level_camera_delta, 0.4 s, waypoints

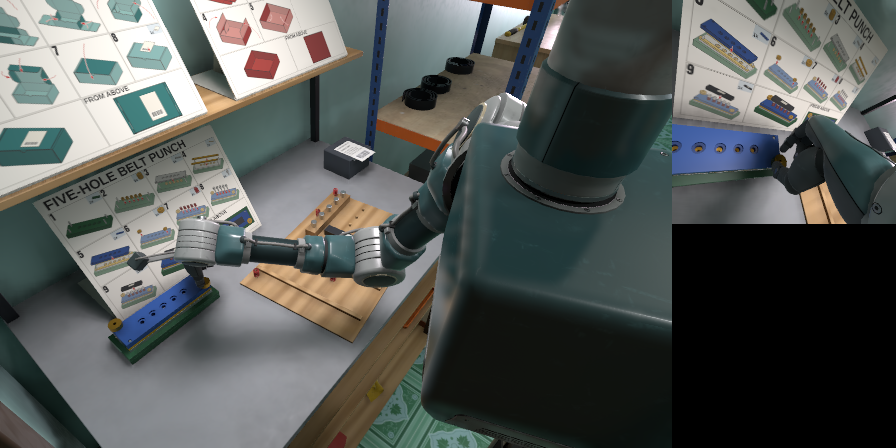R -277 661 567, -1 100 -1, -39 0 92, 7, tips 18 33 122, 15 68 127, 7 43 68, -10 41 61, -21 40 54. Base. Camera 736, 2 66 75, 100 -3 0

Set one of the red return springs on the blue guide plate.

R501488500500500499516t497487502i500505500m500500504r500500505l500499505 B500500500
